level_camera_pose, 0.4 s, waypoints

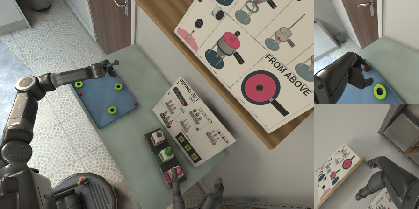R 170 514 44, 21 -11 97, 94 -26 -23, 96, tips 15 -12 123, 21 106 124, 4 106 125, -13 107 122, -28 104 102. L -146 964 678, 37 92 11, 32 -1 -95, 26, tips 15 -19 124, 15 -75 125, 6 -44 74, -10 -41 66, -21 -39 59. Base. Camera 1067, 11 89 44, 99 -13 0
R542628261521489597594474477096t500500500i500500500m500500500r500500500l500500500 L463741419537592511532499405026t500500500i500500500m500500500r500500500l500500500 B500500500

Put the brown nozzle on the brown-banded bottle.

L455747432534593516543500410026m500500499
